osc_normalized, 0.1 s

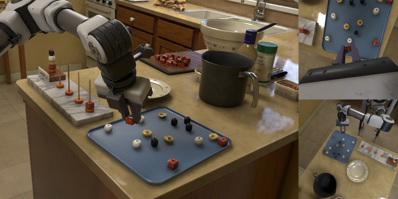R 618 -208 107, 43 16 -89, 36 -93 0, 18. Camera 142 -720 466, 66 63 -41, 71 -70 7

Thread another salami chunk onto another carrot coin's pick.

[0.015, 0.134, 0.038, 0.011, -0.004, -0.071, 0.75]
